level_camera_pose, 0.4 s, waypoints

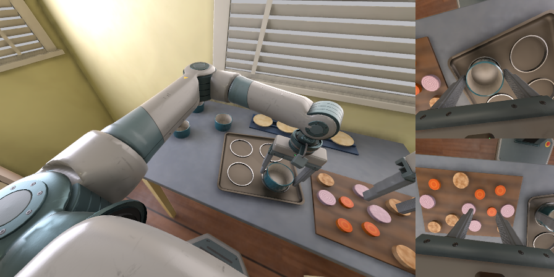R 483 394 131, 0 100 0, -89 0 45, 62. L 257 462 244, 0 100 0, -89 0 45, 102. Base. Camera 503, 0 73 68, 100 0 0
R621598283500600500411500545062 L564616311500600500411500545102 B500500500

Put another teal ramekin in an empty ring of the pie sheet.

L563598314
